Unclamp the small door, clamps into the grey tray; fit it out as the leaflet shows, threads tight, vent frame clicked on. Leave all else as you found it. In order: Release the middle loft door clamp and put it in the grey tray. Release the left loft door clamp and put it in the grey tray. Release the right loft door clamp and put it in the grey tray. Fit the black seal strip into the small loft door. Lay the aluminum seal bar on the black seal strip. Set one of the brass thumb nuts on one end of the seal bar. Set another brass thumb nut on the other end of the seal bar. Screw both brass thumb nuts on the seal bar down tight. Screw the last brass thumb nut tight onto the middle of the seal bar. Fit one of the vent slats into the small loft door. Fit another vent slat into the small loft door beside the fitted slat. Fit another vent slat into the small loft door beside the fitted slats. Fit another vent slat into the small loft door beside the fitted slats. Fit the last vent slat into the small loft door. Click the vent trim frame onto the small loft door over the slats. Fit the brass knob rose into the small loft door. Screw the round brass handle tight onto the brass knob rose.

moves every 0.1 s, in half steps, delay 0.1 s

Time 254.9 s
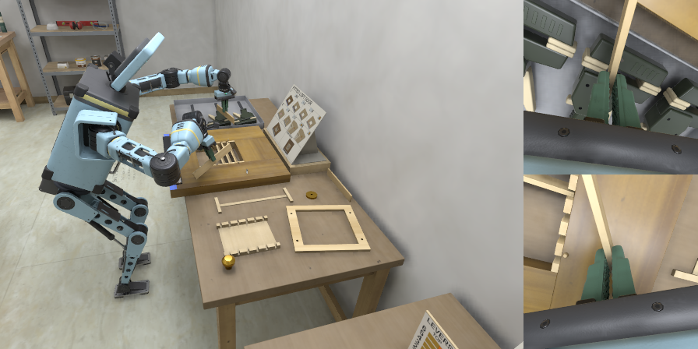C533 R446701590535593508573478435006e416665511 L447700728500600500413500450006e370652730

R457500614476436483500
R457500614476436482500
R456500612476438482500
R456500607478442483500
R464500589482452486500e507478590
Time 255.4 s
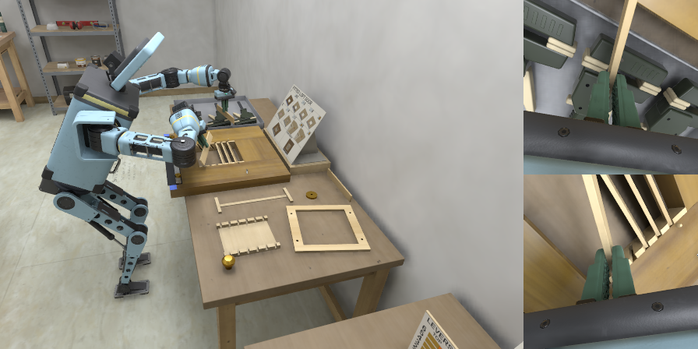C533 R433701622544589511590456495005e426663541 L447700728500600500413500450006e370652730

R475500561487466490500
R485498534493480494500
R494500513497492499500
hold
hold
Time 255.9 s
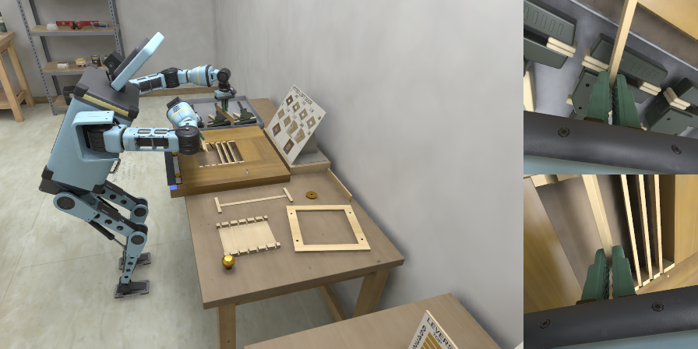C533 R427701636548586514583450525005e427660556 L447700728500600500413500450006e370652730

hold
R512510491
R526524483
R536534477
R538536476502500499500
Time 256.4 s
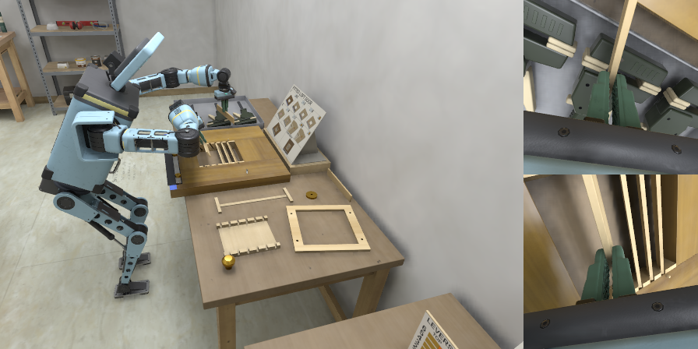C533 R431705634548587514583450525005e427661553 L447700728500600500413500450006e370652730

R529532486
R518524497
hold
hold
R500500500
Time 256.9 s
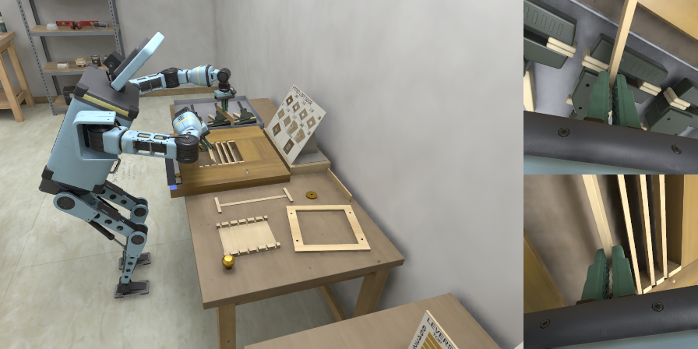C533 R437711632548586515583450525005e427665548 L447700728500600500413500450006e370652730

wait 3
R501502502
R503506501500502500500
R503510501
R505510502
R505510502
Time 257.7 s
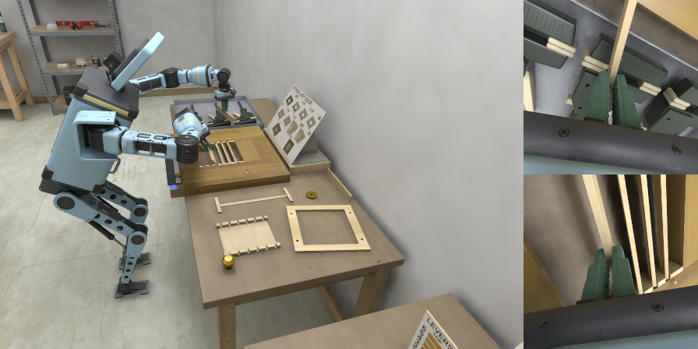C533 R437713632548586515583450524005e427666548 L447700728500600500413500450006e370652730

R504510500
R504510500
R507510502
R507510502
R505510502
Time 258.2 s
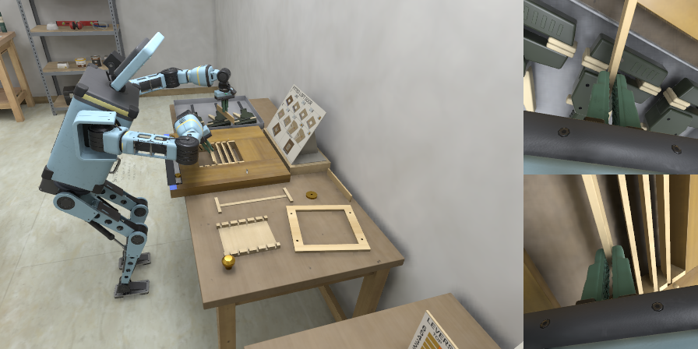C533 R439715632548586514583450524006e426667549 L447700728500600500413500450006e370652730

R505508502
R504508500
R504508500
R505510502
R505510502
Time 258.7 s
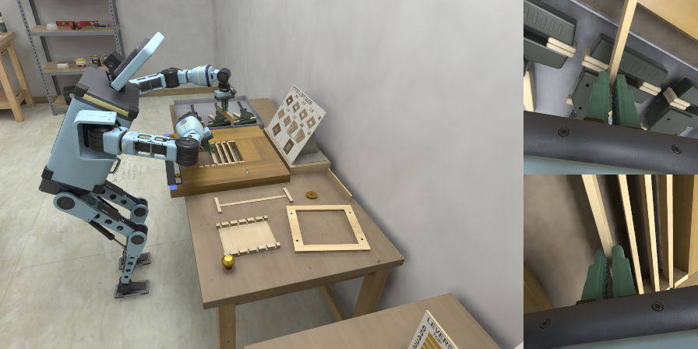C533 R440718633548586515583450524006e426669549 L447700728500600500413500450006e370652730

R505510502
R504510500
R505510502
R505510502
R505510502
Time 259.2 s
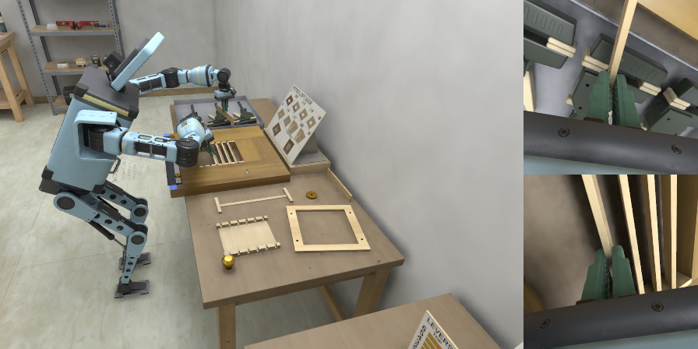C533 R442721633548586514583450524006e426670549 L447700728500600500413500450006e370652730

R504508500
hold
R502502499
hold
hold
R500500500500500500510
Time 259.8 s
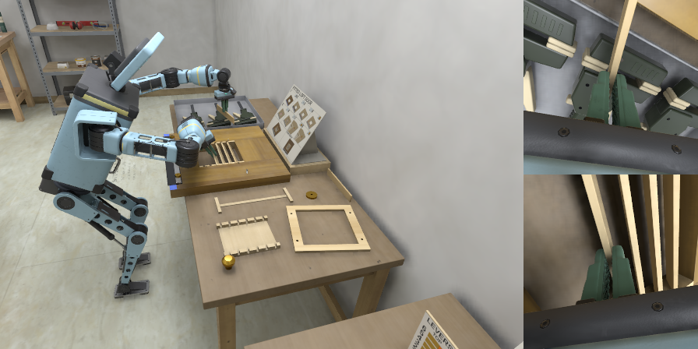C533 R443722633548586514583449524006e426671549 L447700728500600500413500450006e370652730

R500500500500500500508
hold
hold
R498498501e502492499 L499500496
R489482498 L490500480499508496500
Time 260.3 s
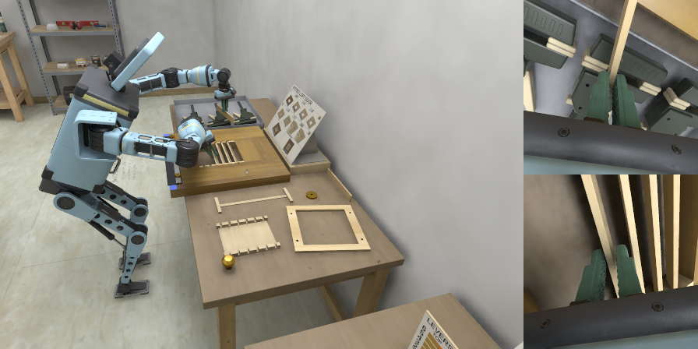C533 R443722633548586514583450524014e426671549 L447700728500600500413500450006e370652730

R478462494 L480500460499516492500
R471446488 L467500438497524488500
R469438482501500502526 L458500420495530487500
R481446458501504502500 L452500405495534483500
R501462425500510504500 L448502394495538481500e459508531
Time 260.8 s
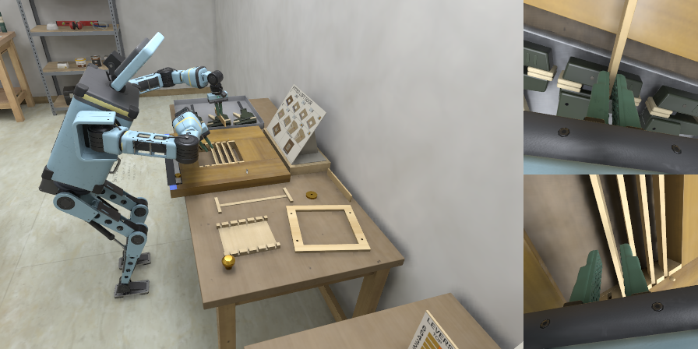C533 R436710630548586515583450524029e427665548 L439700712510599497406509468006e362654738

R521478399500514506500e486482404 L444500389495540481500e468504523
R535490385501516508500e476488389 L443500387496542480500e478506515
R539496381501518508500e466494386 L445500386498542479500e487506510
R539500381501518508500e458496394 L444502389500540478500
R538496384500516506500 L444500389501540476500
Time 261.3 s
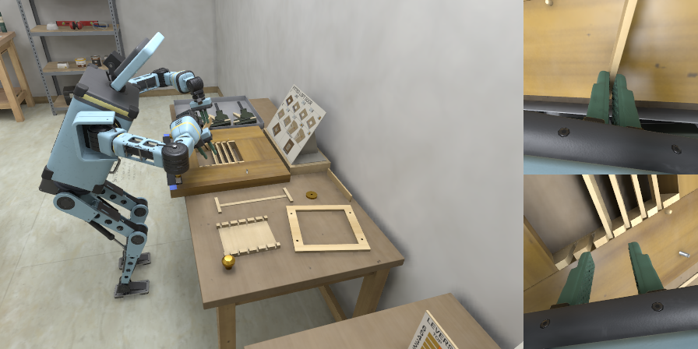C533 R444705601544589509589455511040e422662522 L424700682527596488404527505006e355656743

R538498382501516508500 L443502387503540475500
R539498381501516508500 L446500390504538477500
R539498381500518506500 L449500398502536478500
R538498384500518506500 L460500419502528482500
R538496384500518506500e442488439 L472500444502518489500
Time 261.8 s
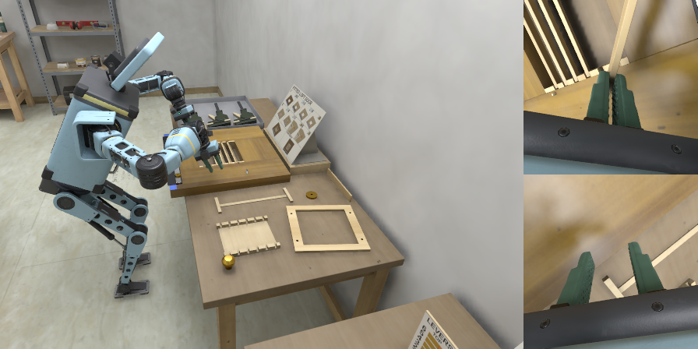C533 R454705569539592503592461496040e407661497 L409700653541588478420547537006e360658739

R540496383500518506500e445486448 L484500470500510494500
R540496383500516506500 L494500490
R538496384500516506500
R538496382500518504500
R539498381500518504500
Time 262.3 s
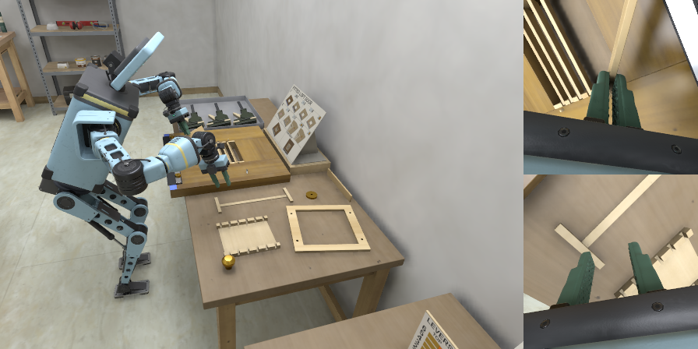C533 R465704536533594498592467481040e393658484 L406700647544586475425550542006e364658736

R539498381500518504500
R538496384498518505500
R540496383498518505500
R540496383500518504500
R538496384499518503500e511494506
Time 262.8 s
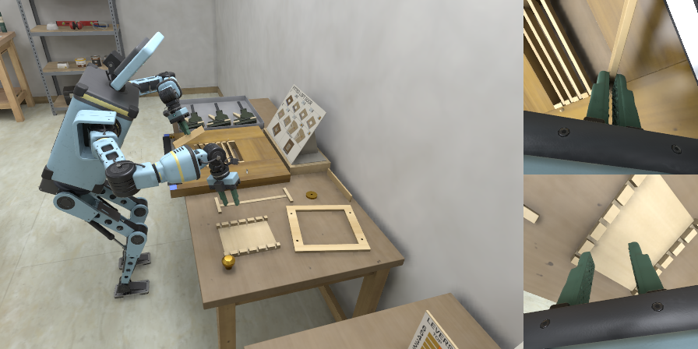C533 R476703504527596492589472465040e388658481 L406700648544586475425550542006e364658736

R537496387497518503500e523494515
R538496393497516503500e532494522
R531498415499512503500
R520498443498510501500
R512498470498506501500
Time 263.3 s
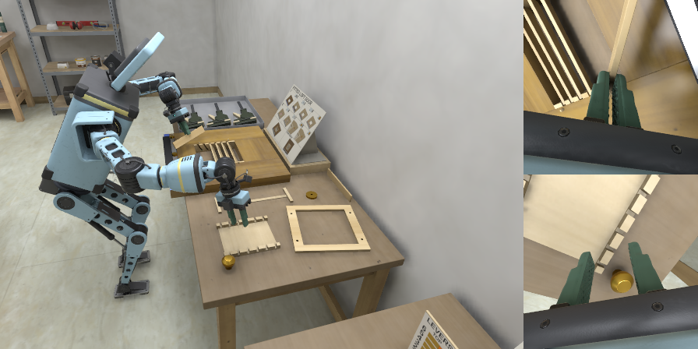C533 R485702476523597489585475453040e395657485 L406700647544586475425550542006e364658736

hold
hold
hold
hold
B500499501
B500497503
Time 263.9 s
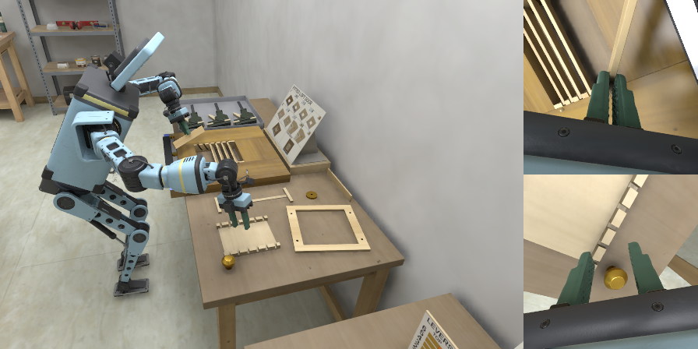C533 R486702474522597488584474452040e397657487 L406700647544586475425550542006e364658736

B500494506
B500490510
B500487513
B500485516
B500483518
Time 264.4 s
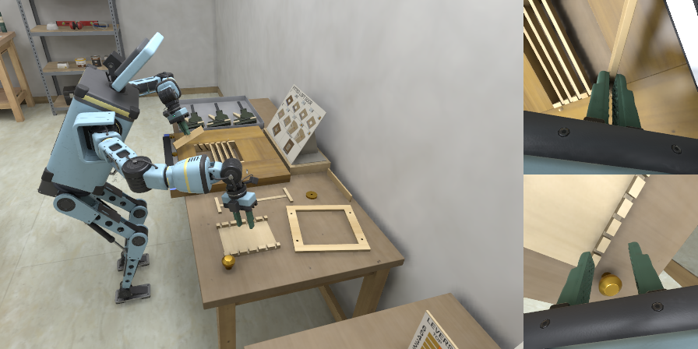C533 R490702475523597488585474454040e401657486 L406700646544586476423550540006e361658734

B501480521
B501477524
B500474526
B500472528
B501470530
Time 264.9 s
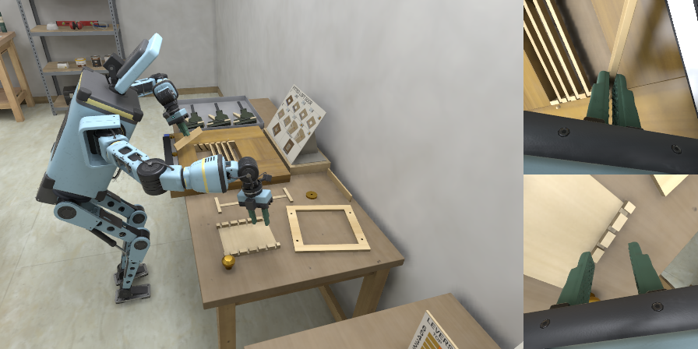C533 R504702480524597490589474462040e415657483 L406700643546586480420550533006e354658727

B501469533
B501467534
B501465536
B501464537
B501463538
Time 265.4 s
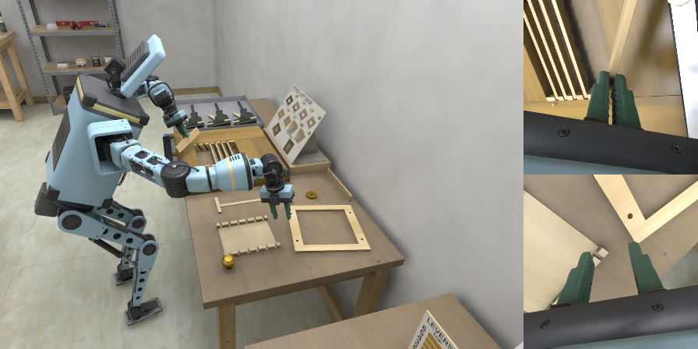C533 R525702489525597493593474473040e435657481 L406700639548586486417550523006e344658715

B502462539
B502462540
B501461541
B501461541
B501461540
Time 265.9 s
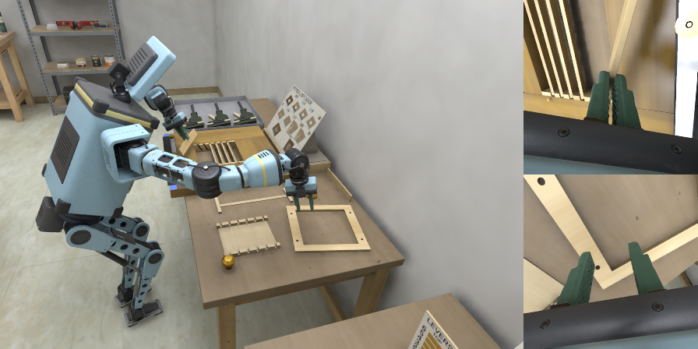C533 R547702503525597497596474487040e460657481 L408700633550586493414550510006e335658699

B501461540
B502461540
B502462539
B501463538
B501465537
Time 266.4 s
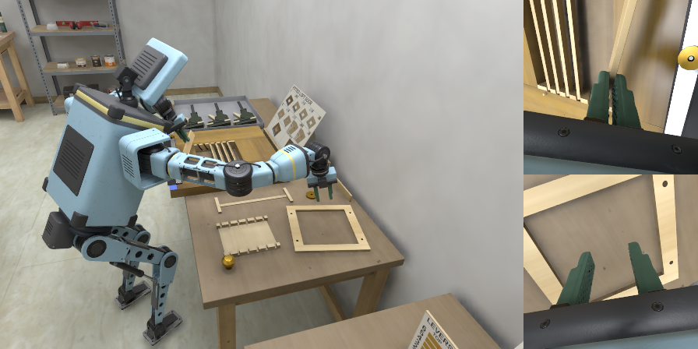C533 R568702520526597501597474502040e485657486 L410700628550586501414550497006e328658682

B501466535
B501467533
B501469532
B501471530
B500473528
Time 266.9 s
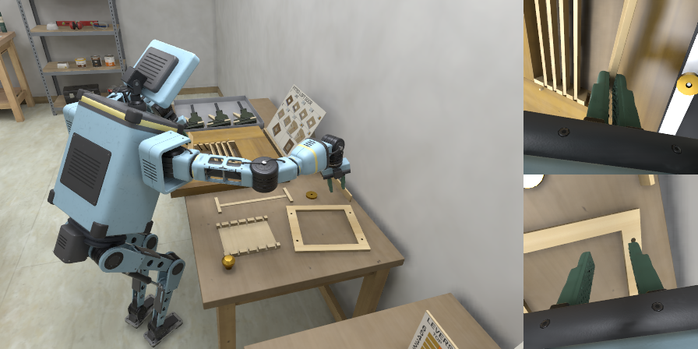C533 R583702538525597504596475515040e505657493 L412700624550586508415550486006e324658667

B500476525
B500478523
B500481520
B500483517
B501486514
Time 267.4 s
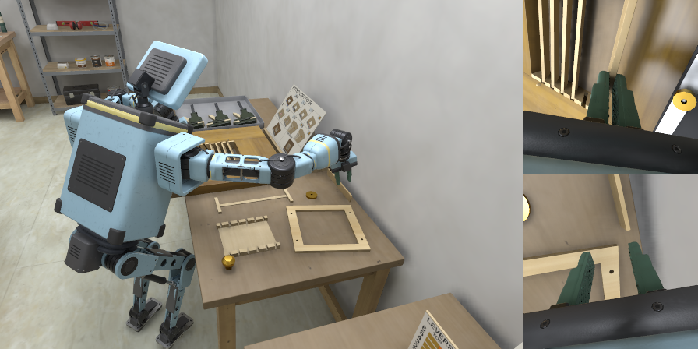C533 R592702551525597506594475524040e519657499 L414700621549587513416550478006e322658655

B501489512
B500492509
B500494506
hold
hold
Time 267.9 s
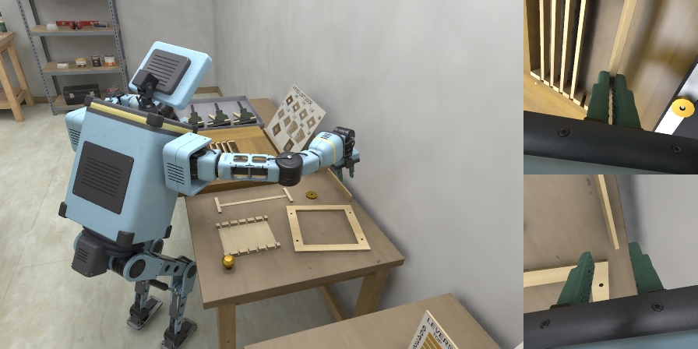C533 R596702558524597507593474528040e525657503 L415700620548587514417550474006e322658651

hold
hold
hold
hold
hold
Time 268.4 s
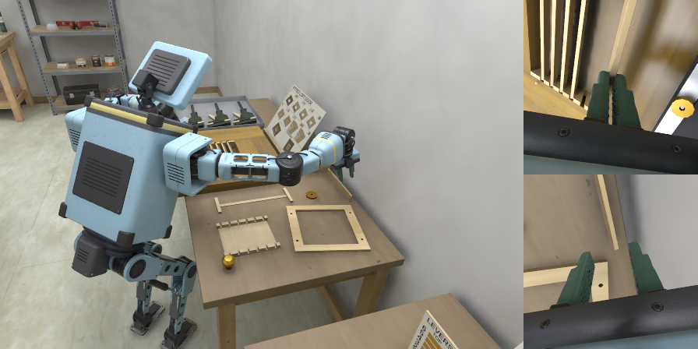C533 R596702558524597508593474528040e525657503 L415700620548587514417550474006e322658650

R497510519500500500490
R495522541
R493534565
R491540576
R491544575
R496544560
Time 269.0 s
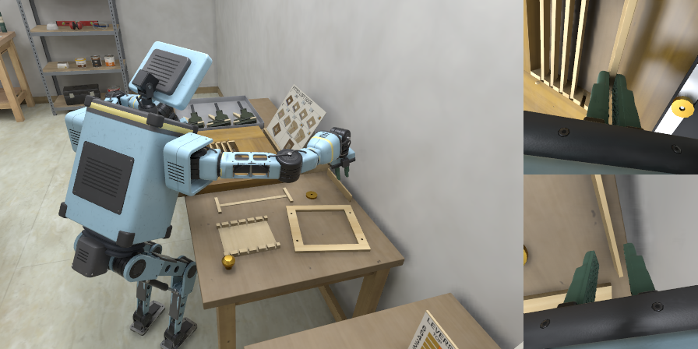C533 R595709570524597507593475528030e525659513 L415700620548587515417550474006e322658650

R501544536499502498500
R507542519
R509540507
R508532503
R505518502
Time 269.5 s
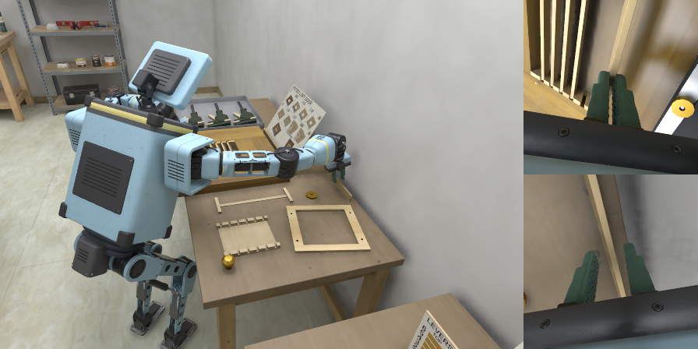C533 R595720579525597507593474527030e524664525 L415700620548587515417550474006e322658650

R503506501
hold
R499500498500500500470
hold
hold
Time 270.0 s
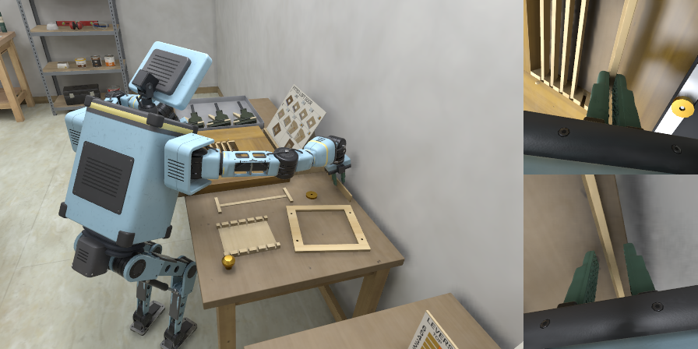C533 R596723580525597507593474527024e523665526 L415700620548586514417550474006e322658650

hold
hold
hold
R497478499 L482500509495494504500
R495454498 L459498522490484508500
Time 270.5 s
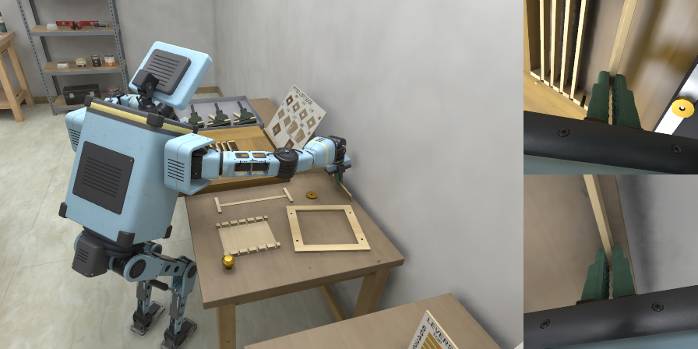C533 R596722580525597507593474527006e523665526 L415700620548587514417550474006e322658650

R490430497 L433496537484474515500
R482418498500496500500e509462479 L409498548479466519500
R465420503497486499500 L398498557476460522500
R440434511492474497500 L394496559477458524500e421484473
R417456518489460494500 L395496556482458524500e431482471
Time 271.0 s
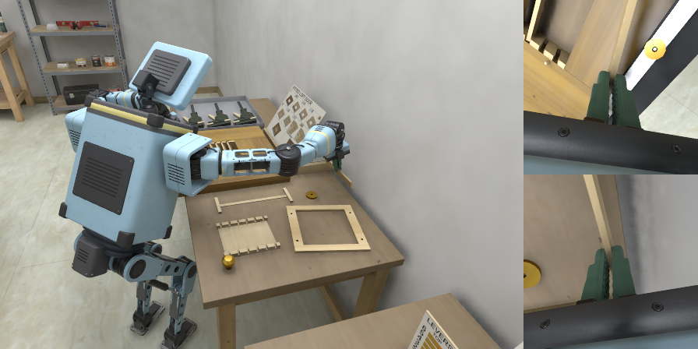C533 R589703580526596508590473534006e525658519 L393700632529595510423529443006e305657647

R399478522486448492500 L399496555484460526500
R387490525484442491500 L403496553484460526500
R381490530483440489500 L406496552486460525500
R379490530481438490500 L425498540491468521500
R378490528479436491500 L449498529494480513500
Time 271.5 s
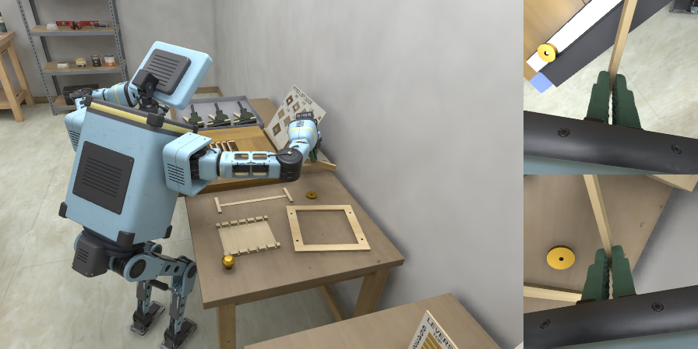C533 R560697587531595508559474576006e525656508 L367699647505600502447504415006e288655639

R379488530479438491500e500490517 L474498515497490508500
R379488530481438490500e500486528 Le499494498
R379490530479438491500
R379490530479438491500
R378494533479438489500
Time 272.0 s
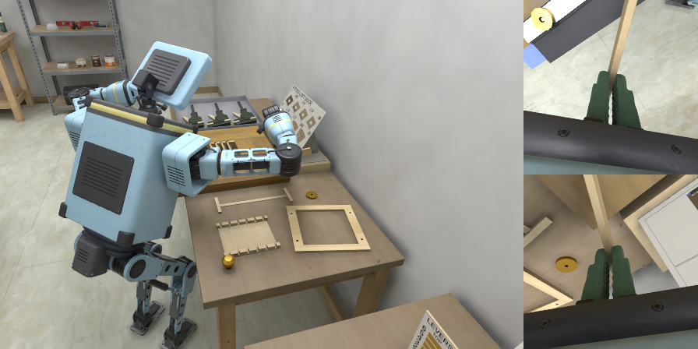C533 R528694595535593510504488599006e525654513 L362698649500600500453500412006e286654638

R377496531479440489500e488486573
R379500530477440490500e484486579
R381502530477440490500e474470587
R381508530476442488500e465452591 Le500500500
R379510530476442488500e454446596
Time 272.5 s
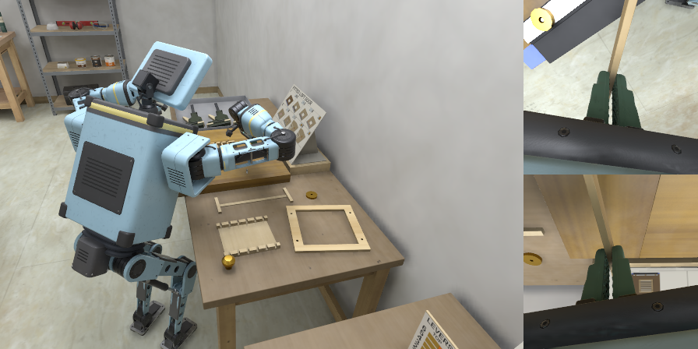C533 R494693603539591511449512585006e521650534 L362698649500600500453500412006e286654638

R378514528476442488500e445448595
R381512530476442488500e433460597
R382512529474442489500e419462596
R381512530472442489500e407462592
R381512530474442489500e402476585
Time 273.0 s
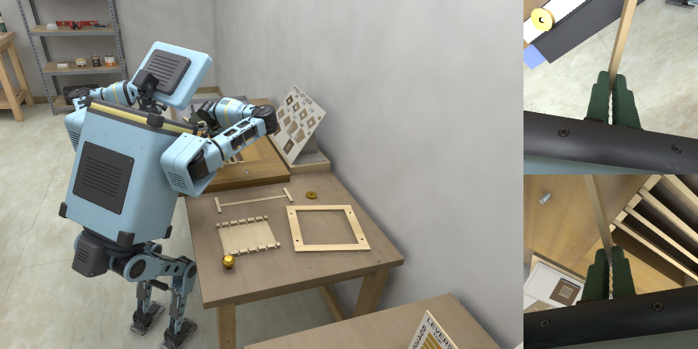C533 R461697611544589512416536541006e504637561 L362698649500600500453500412006e286654638

R380512528474444489500e400496580
R384510528474446489500e397502571
R390510526474448489500e391486556
R414510521481458490500e407480536
R443506514490472495500
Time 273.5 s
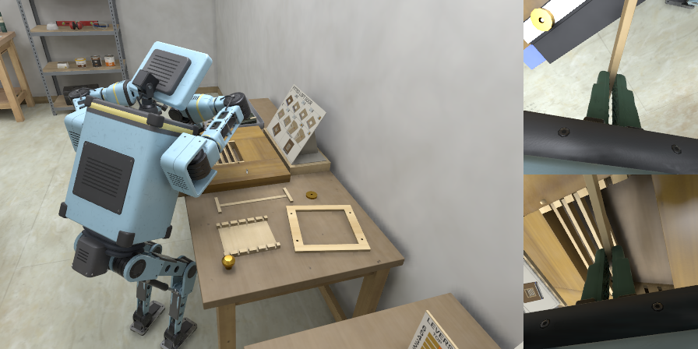C533 R430700619548587513414550485006e475633581 L362698649500600500453500412006e286654638

R472502506493486498500
hold
hold
hold
R504512516
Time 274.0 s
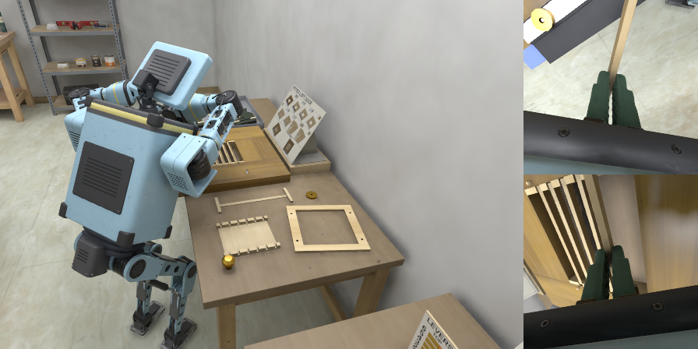C533 R425701620548587514417550475006e467632584 L362698649500600500453500412006e286654638

R510526531
R512534542503502501500
R513536544
R514532529
R511526513
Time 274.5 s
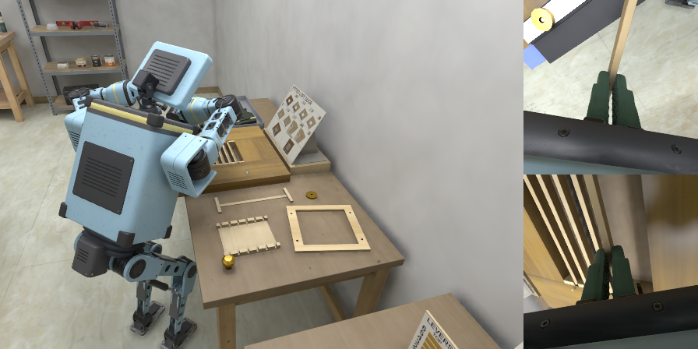C533 R428708629548587514417550476006e466637586 L362698649500600500453500412006e286654638

R509514505
R503504501
hold
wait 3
R500500500
R500502500497500499500
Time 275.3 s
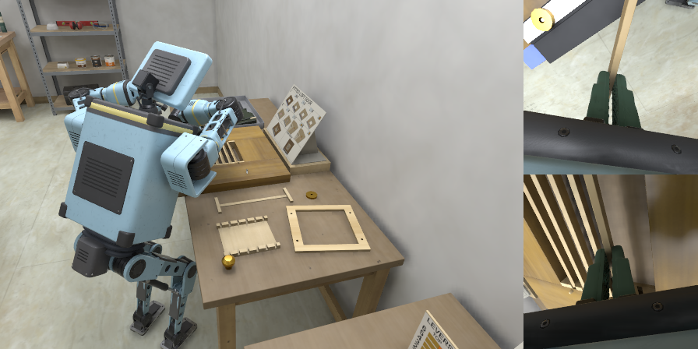C533 R429711630548587515417550476006e467639586 L362698649500600500453500412006e286654638

R503506501
R504510500
R507510502
R505508502
R505508502
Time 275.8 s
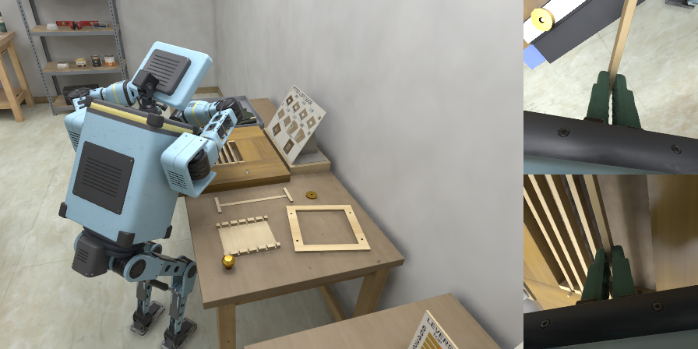C533 R430713630548587514417550476006e467640586 L362698649500600500453500412006e286654638

R504510500e504500499
R504510500e502500499
R505508502e502500499
R505510502
R505510502
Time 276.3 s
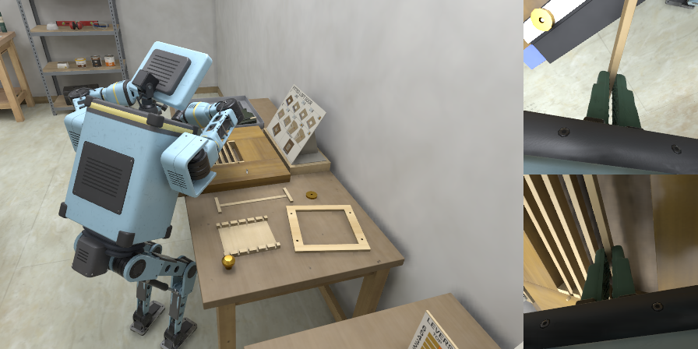C533 R431715631548587514417550476006e467641586 L362698649500600500453500412006e286654638

R505510502
R504508500
R504508500
R505510502
R505510502
